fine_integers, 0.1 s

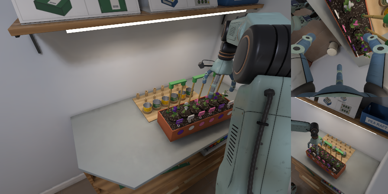R 366 -385 1182, -5 1 -100, 41 -91 -3, 130, tips 0 -73 147, 63 37 147, -63 37 147. Base. Camera 45 169 1574, 68 -37 -63, -48 -88 0
36559,-38458,118202,-30498,-6618,794,12981,0,-7328,14657,6271,3652,14705,-6307,3651,14668,0,0,0

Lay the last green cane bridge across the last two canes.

done
